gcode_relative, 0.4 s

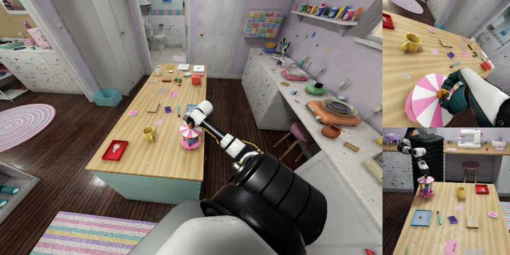R 480 -465 200, 0 0 -100, 98 -18 0, 20, tips 15 29 124, 24 63 125, 7 63 125, -10 40 62, -21 39 56. Base. Head -44 47. Camera 48 -58 803, 50 -47 -73, -69 -72 0

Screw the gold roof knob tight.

G91 G1 X-0.1 Y-0.9 Z-0.2 A0.2 B0.4 C-46.4 S5.0
M100 (ring) 0.1 0.5 -2.8
M100 (little) 0.9 1.3 -2.1
